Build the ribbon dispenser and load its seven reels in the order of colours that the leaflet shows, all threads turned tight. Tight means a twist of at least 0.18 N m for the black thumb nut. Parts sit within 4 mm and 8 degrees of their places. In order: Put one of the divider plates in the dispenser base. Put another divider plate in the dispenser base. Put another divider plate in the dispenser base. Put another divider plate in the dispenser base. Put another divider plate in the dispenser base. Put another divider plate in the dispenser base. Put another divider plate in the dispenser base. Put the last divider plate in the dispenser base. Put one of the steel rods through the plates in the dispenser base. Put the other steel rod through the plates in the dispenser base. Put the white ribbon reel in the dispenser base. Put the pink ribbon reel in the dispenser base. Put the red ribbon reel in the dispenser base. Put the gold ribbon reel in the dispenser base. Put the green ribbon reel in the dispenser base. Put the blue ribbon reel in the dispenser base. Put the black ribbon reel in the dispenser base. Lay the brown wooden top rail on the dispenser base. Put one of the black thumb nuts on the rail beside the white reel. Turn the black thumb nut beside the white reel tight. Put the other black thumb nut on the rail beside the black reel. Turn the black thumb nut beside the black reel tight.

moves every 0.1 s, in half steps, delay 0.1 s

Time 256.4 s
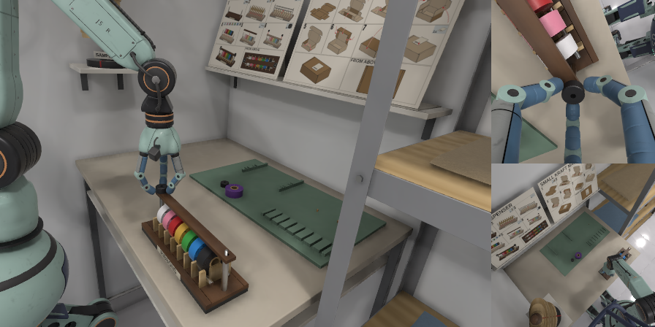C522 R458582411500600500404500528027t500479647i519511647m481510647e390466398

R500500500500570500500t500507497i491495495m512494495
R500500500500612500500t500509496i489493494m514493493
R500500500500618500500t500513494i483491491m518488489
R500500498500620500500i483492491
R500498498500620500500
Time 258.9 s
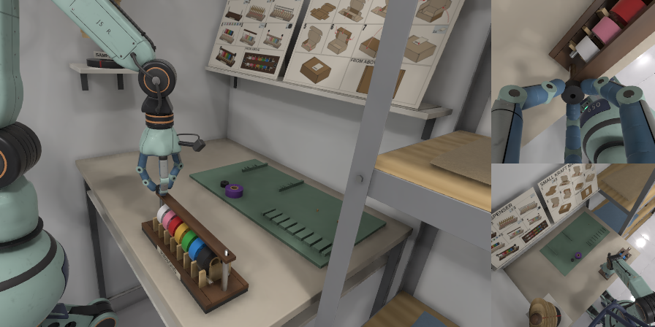C522 R458583411500600500431500428022t500481645i516509645m484510646e390466399

R500498500500570500500t500497500i503502500m498501500
R500498500500526500500t500496500i503503500m496502500
Ri503502500
Ri502501500m497501500
R500500500500492500500t500498500i502501501m497501500
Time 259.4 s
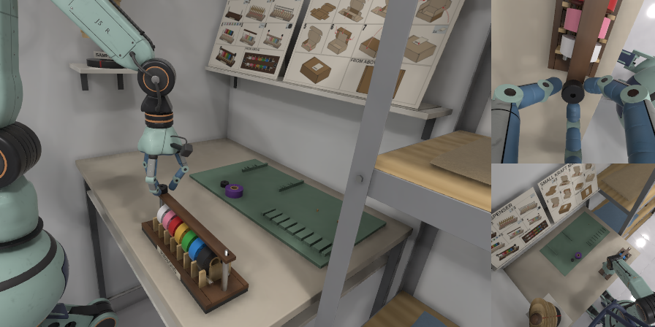C522 R458582411500600500407500463031t500476646i520512645m480512646e390466398

R500500500500450500500t500498501i502501501
R500500500500404500500t500498501i502501501m498501500
R500500500500386500500
R500498500500382500500t500499500i502501500
R500498500500380500500
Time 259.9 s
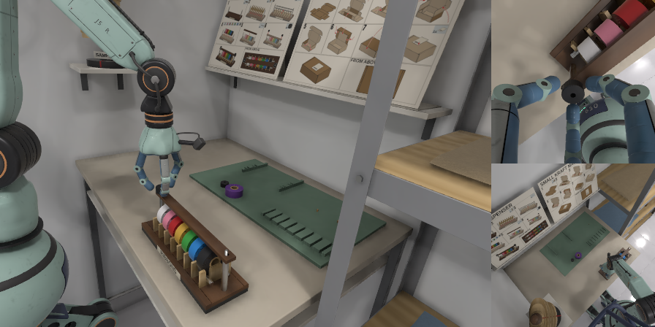C522 R458582411500600500453500412036t500474647i522513646m477513646e390466398

R500500500498380500500
R500502500498380500500
R498500500500380500500
R498500500500380500500
R500500500500382500500
